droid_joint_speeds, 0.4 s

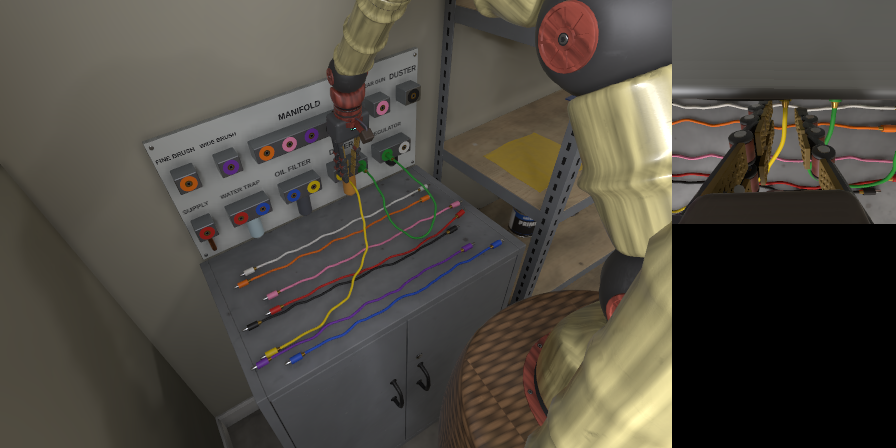R joints -2 38 28 69 2 35 -10, 758 37 175, 15 3 -99, 19 -98 0, 23. Torso joints 461. Base. Camera -45 309 781, 71 -19 -68, -36 -93 -11

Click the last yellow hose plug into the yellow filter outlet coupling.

[-0.03, -0.14, 0.07, 0.16, 0.12, -0.05, -0.50, 0.82, 0.000, 0.000, 0.000, 0.000]
